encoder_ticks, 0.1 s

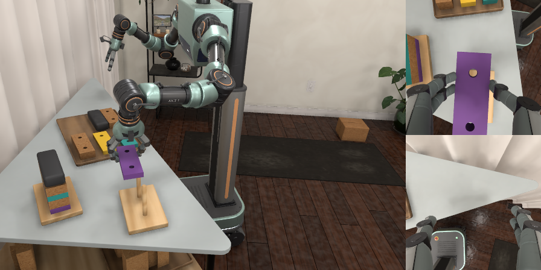R joints 9 40 127 42 -107 114, 469 -337 969, 34 0 -94, 1 -100 0, 126, tips 0 -75 146, 12 74 147, -12 74 147. L joints 19 68 69 80 -103 -11, 435 597 969, 4 -30 -95, -100 -9 -1, 51, tips 0 33 145, 12 -35 147, -12 -36 146. Torso joints 708. Base. Camera 471 1516 1546, -25 -84 -48, -96 26 5
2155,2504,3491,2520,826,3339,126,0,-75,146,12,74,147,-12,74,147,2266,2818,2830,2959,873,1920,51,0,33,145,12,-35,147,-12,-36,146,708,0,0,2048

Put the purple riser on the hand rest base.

2155,2503,3490,2520,825,3339,126,0,-75,146,12,74,147,-12,74,147,2284,2826,2738,2931,868,1822,37,0,1,133,12,-5,139,-12,-10,140,708,0,0,2048
